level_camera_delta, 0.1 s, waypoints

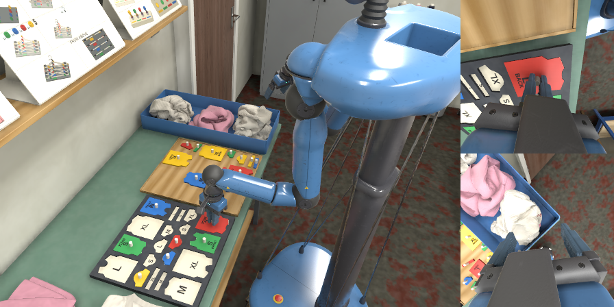R 238 878 1603, -26 91 34, 80 0 60, 94. L -38 1070 959, 0 100 0, 79 0 -62, 11. Base. Camera 1105, 2 62 79, 100 -2 0

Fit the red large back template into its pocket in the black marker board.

R500500500499500499500 L500499500500500500517
